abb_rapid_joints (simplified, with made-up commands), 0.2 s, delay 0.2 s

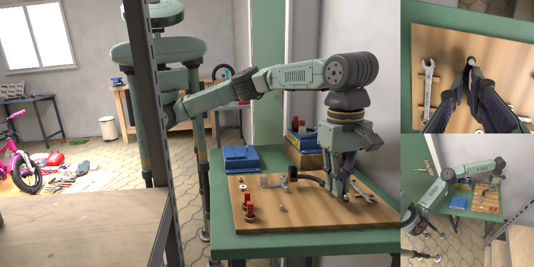R joints -64 109 97 55 70 95 9, 754 386 880, 1 0 -100, 2 -100 0, 12. Torso joints 543. Base. Camera 1188 60 1177, -95 7 -31, 10 99 -9
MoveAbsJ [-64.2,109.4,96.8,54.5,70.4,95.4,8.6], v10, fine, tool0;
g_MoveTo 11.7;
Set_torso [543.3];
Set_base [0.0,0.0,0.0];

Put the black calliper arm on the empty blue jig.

MoveAbsJ [-81.7,112.9,88.6,81.1,67.2,94.5,-2.0], v600, fine, tool0;
g_MoveTo 6.7;
Set_torso [542.5];
Set_base [-0.1,0.0,0.0];
